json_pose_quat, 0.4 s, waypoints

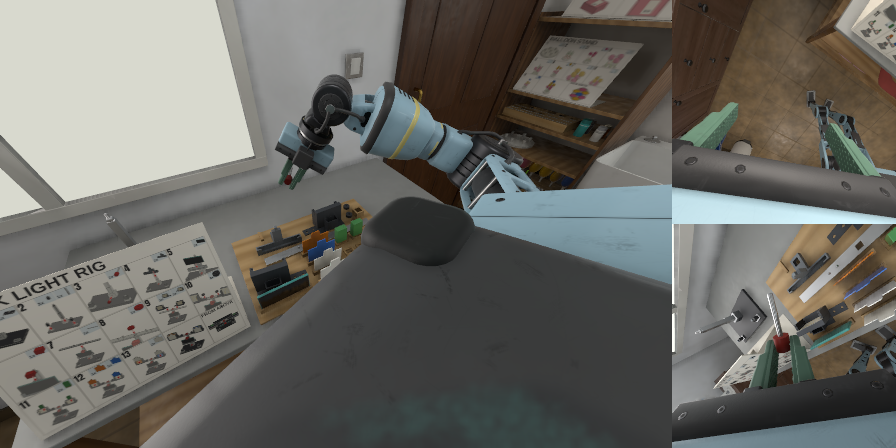R 478 -349 1130, 43 29 -86, -66 -55 -52, 16. L 347 478 1215, 0 0 -100, 0 -100 0, 110. Base. Head -49 43. Camera 77 -63 1440, 48 -55 -68, -75 -66 0
{"right": {"position": [0.478, -0.349, 1.130], "rotation": [0.232, -0.869, 0.415, -0.136], "gripper": 0.016}, "left": {"position": [0.347, 0.478, 1.215], "rotation": [0.001, -1.000, -0.001, -0.001], "gripper": 0.110}, "base": [0.000, 0.000, 0.000], "head": [-0.851, 0.751]}

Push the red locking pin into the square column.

{"right": {"position": [0.478, -0.348, 1.130], "gripper": 0.000}, "left": {"position": [0.347, 0.479, 1.215]}, "base": [0.059, -0.003, 0.212], "head": [-0.849, 0.751]}
